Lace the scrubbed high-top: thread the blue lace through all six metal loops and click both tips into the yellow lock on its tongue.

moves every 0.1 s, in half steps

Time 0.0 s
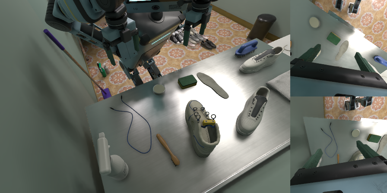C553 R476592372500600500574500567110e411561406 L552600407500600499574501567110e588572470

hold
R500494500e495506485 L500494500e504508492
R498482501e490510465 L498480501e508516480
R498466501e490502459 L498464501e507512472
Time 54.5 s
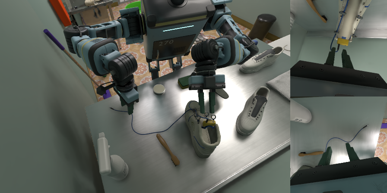C553 R471630336489599492446501584045e423582394 L548614317498559419600499497022e610614397

R412514569505580490500 L500480532502532463500
R413520566502580489500 L500484532503548446500
R418530562501576489500e434530574 L502484535502558434500
R425550558501572491500 L502486535502562427500
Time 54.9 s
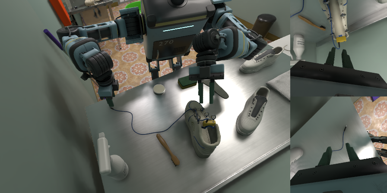C553 R452635350495600499503501600045e406589410 L548610325495561421586462465022e616607397

R437568549499566492500 L502488535502564427500
R452582538500558494500 L502492535501566430500e529452509
R465582527501550496500 L502494535499566430500e532454512
R479564518499532498500 L502498537497568431500e530460513
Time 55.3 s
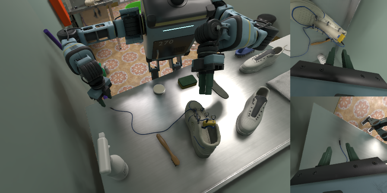C553 R440651359500600500547500588045e398598423 L549607333491565424529429436022e622597399

R487540511499512498500 L502504537498568433500
R493516505 L502506535496568434500
R498504501500500500500 L502510535496570434500
L500514538494572434500
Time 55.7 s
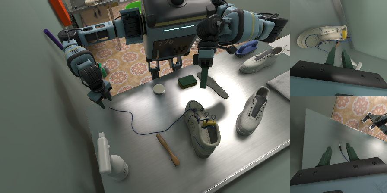C553 R439657360500600500552500585045e397600425 L549609341487568428457431442022e628590402

L500518538492572435500
L502520537492572435500
L502520535492570439500
L500520530491562448500
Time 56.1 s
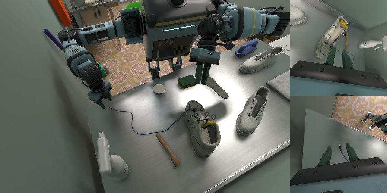C553 R439657360500600500552500585045e397600425 L549613349483571432409462484022e633586405

L500516523493548460500e511486509
L502508512497526478500e506490504
Le501492504
hold
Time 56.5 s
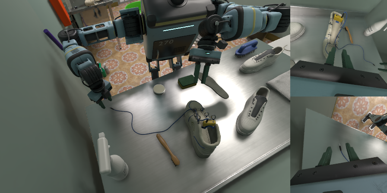C553 R439657360500600500552500585045e397600425 L549615352481572433402480507022e635584406

L500500500
R500500500500500500473
R500504500
R500510500
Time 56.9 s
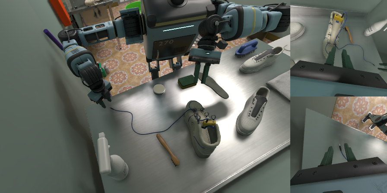C553 R439657360500600500552500585028e397600425 L550615352481572433402480506022e635583407

R500512500
R501512502
R501512502
R501510502
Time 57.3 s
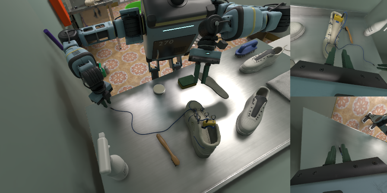C553 R439660361500600500552500585018e397600425 L550615352481572433402480506022e635583407

R500510500
R500512500
R501512502
R501510502
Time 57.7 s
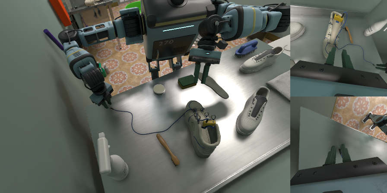C553 R439662361500600500552500585018e397601425 L549615352481572433402480506022e635583407

R501510502
R503512501
R500512500
R500512500
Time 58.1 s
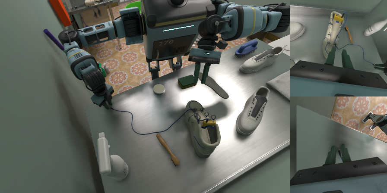C553 R439665361500600500552500585018e397601425 L549615352481572433402480506022e635583407

R500512500
R500510500
R500500500
hold
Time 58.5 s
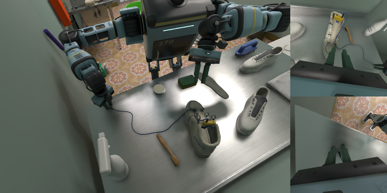C553 R439666361500600500552500585018e397601425 L550615353481572433402480506022e635583407

hold
hold
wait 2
R500500500500502500482
hold
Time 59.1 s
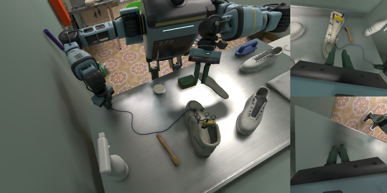C553 R439666361500600500553500585006e397601425 L549615352481572433402480506022e635583407

hold
hold
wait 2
R516484497
R536466494501496502500
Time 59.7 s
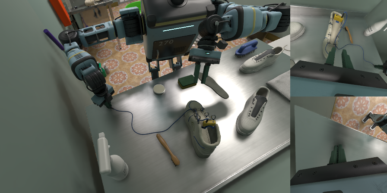C553 R440664361500600500553500585002e397601424 L549615352481572433402480506022e635583407

R556448491501484504500
R568438489501470504500
R573432490501458504500
R576434488501452504500
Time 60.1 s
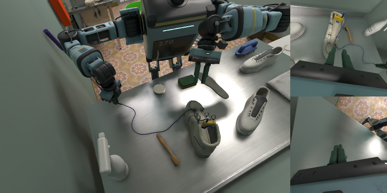C553 R454651359497600500534501594002e402596414 L550615352481572433402480506022e635583407

R580444487501448504500e545462442
R586456487501444504500e550460442
R593472487501440504500e559464439
R596484484501438502500e564474440
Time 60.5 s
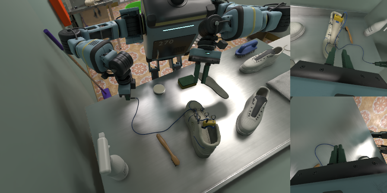C553 R473641356494600499492500600002e414587401 L549615352481572433402480506022e635583407

R600488484499436503500e567478443
R598490485499436503500e570484446 L503500501
R598490485499436503500e574482451 L510510505
R598490485499436503500 L518524509500498500500
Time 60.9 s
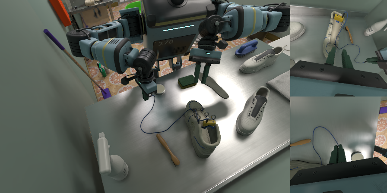C553 R495639353493600496445500584002e430583389 L550616353481572433402480506022e636584407

R598490485497436503500 L525530510
R598490485496436501500 L529534511500498500500
R598490483496440501500 L532540514500498500500
R596490484496444501500e578494475 L532542514500498500500
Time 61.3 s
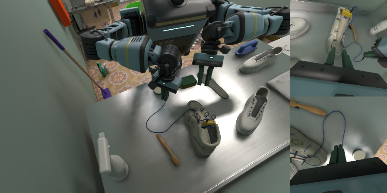C553 R517637349494599491413500549002e447582381 L557624355482572433402480505022e642588409

R598492485496446501500e584492479 L523542505500498500500
R596494484496450501500e585496483 L507538491500498500500
R595500480498454501500e582506486 L496532482
R593504474497460499500e583508490 L490526478500498500500
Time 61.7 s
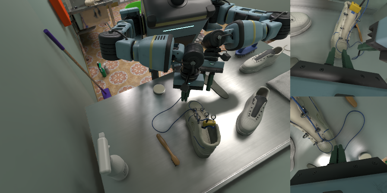C553 R538635345498599487401499512002e467581377 L559632354483572433402480503022e644593409

R584512473497476499500 L488524477
R570516476 L486520477
R549512483 L486514479
R528506488 L490510484
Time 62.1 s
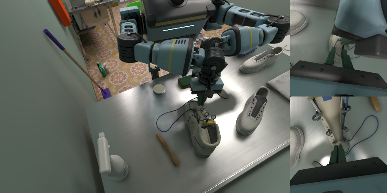C553 R554638340499599486400500501002e483584376 L556637349483572433402480502022e640596407

R511502494 L492510490
L497508492
hold
hold
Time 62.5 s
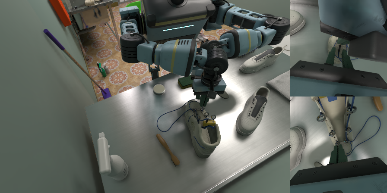C553 R555638340500599486400500501002e484585376 L556638347483572433402480503022e639597406

L500500500
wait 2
L499498498
L497498497
L496498495
L498498494
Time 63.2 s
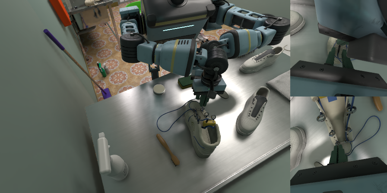C553 R555638340500599486400500501002e484585376 L555638347483572433402480503022e638597406

hold
hold
hold
L500500500500500500478
hold
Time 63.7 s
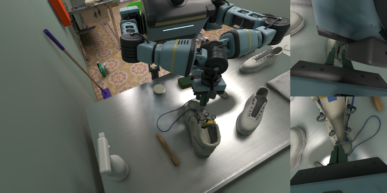C553 R555638340500599486400500501002e484585376 L555638346483572433402480503015e638597406

hold
hold
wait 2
R500500500500498500520
hold
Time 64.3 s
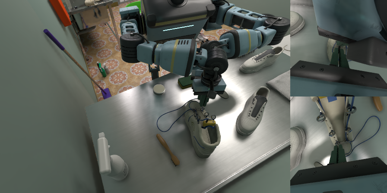C553 R555638340500599486400500501006e484585376 L555638346483572433402480502005e638597406

R500500500500500500500
hold
hold
hold
R501500497 L501502502502500499500
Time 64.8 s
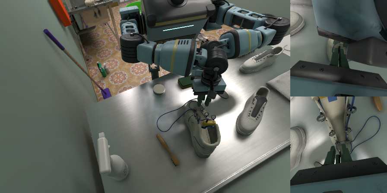C553 R555638340500599486400500501022e484585376 L555638346483572433402480503005e638597406

R502500493 L503506503504502501500
R501500489 L504510501506502500500
R500500487 L503512497506500500500
R501500485 L498514494506500500500
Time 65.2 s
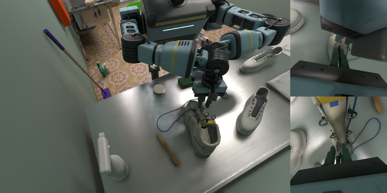C553 R555638337500599486400500501022e485585376 L556640346483575436402480502005e638597406

R500500483 L498514494506500500500
R499500485 L501512496
R500500487 L501510497504500499500
R499500492 L499506498
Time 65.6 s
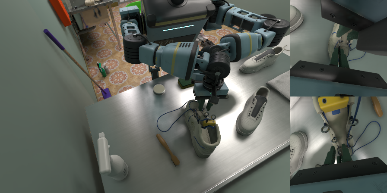C553 R556638334500599486400500501022e487586376 L556642345483577439402480502005e637598405

L499502498
hold
hold
R502502499500502500494 L501500497
R501506497 L500500494
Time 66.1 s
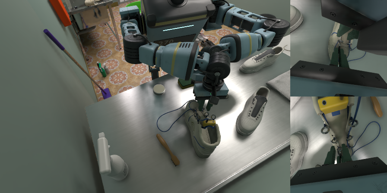C553 R556638334500599486400500501016e487586376 L556643345483577439402480502005e637598405

R501508497 L499500492
R499508498 L499500492498500501500
R500508500498500501500 L501500489496500501500
R500510500 L502502489494500500500
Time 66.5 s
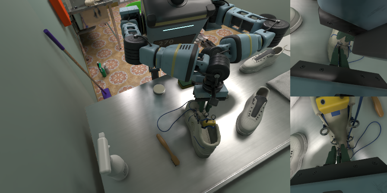C553 R555640333499599486400500502016e487587376 L555643343483576438402480502005e637599405

R502510499496500499500 L501500489491500499500
R499510498 L499500490489500499500
R499506498494500500500 L499500492488500502500
R500506500494500500500 L500500494490500501500
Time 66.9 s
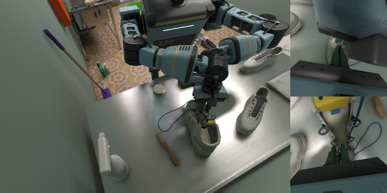C553 R556642333500598482400500502016e486588376 L556643341483571432402480503005e637600405

L501500496494502500500
hold
L500500500
hold
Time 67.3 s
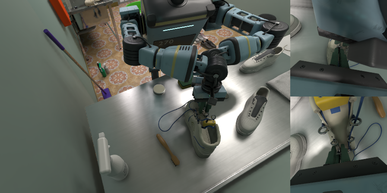C553 R556643333500598481400500502016e486588376 L556643340482569430402480505005e638601405

R500500500500500500484
hold
hold
hold
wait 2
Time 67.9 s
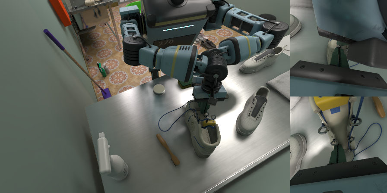C553 R556643333500598481400500502002e486588376 L556643340482569430402480505005e638601405

L500500500500500500510
hold
hold
hold
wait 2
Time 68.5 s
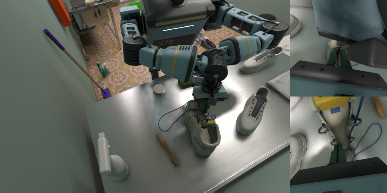C553 R556643333500598481400500502002e486588376 L556643340482569430402480505015e638601405

R499498498493502498500e494490500 L501500504496498499500
R499496496482506498500 L501496510489498499500e505500502
R496494495475514496500 L500496517485498499500
R496490495473520495500 L500494517483500500500
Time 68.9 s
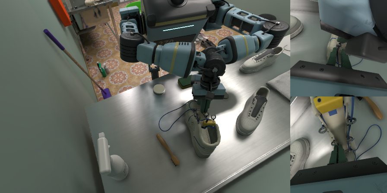C553 R555641332500594467400503509002e483584376 L555642343483563424402481505015e638601406

R495500498476522491500 L500506517485500501500
R497494499477524489500 L501502515485500501500
R494496502477526489500 L500502517485500501500
R494498502478528486500 L500500517485500501500
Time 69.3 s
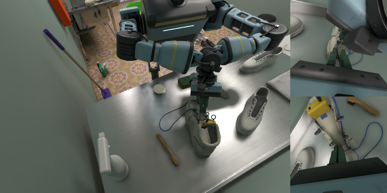C553 R554641332499587451405514526002e481582376 L556642346483554418402481508015e640604407

R494496500480526484500 L499502515485500501500
R490490495478524484500 L500502513485500499500
R489486491473514490500 L501502508485500499500
R492484490468500500500 L501500502485500501500
